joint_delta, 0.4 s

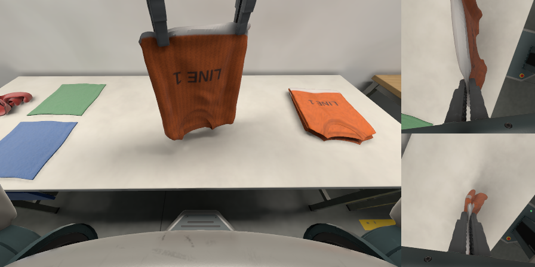R joints 138 25 -102 92 -52 94 -49, 540 -96 1191, 11 4 -99, -91 -39 -11, 6. L joints 133 25 -87 101 127 -103 14, 464 82 1192, 10 4 -99, -91 -39 -11, 7. Torso joints 573. Base. Head 0 52. Camera 130 0 1290, 61 0 -79, 0 -100 0

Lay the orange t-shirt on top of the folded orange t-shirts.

R557515474571525478702499 L474515532492464487319498 B500500500
